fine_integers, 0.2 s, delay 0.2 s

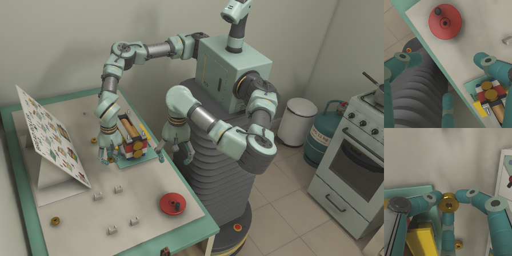R 560 16 907, 1 0 -100, 80 -60 1, 22, tips 0 -17 147, 17 10 147, -16 10 147. L 401 232 1054, 0 0 -100, 100 -1 0, 78, tips 0 47 146, 40 -24 147, -41 -23 147. Base. Camera 828 930 1847, -44 -64 -63, -86 50 9
55977,1595,90720,28048,14047,69,2151,0,-1720,14654,1714,1013,14653,-1639,992,14684,40071,23164,105367,-22297,-22115,20,7798,0,4690,14640,4042,-2388,14684,-4085,-2349,14668,0,0,0

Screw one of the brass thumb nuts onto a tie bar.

51136,515,100145,23117,21296,-34,653,0,-627,14131,300,157,13913,-197,116,13922,40054,23161,105374,-22289,-22110,1,7849,0,4675,14642,4058,-2410,14688,-4150,-2372,14659,0,-4,-3
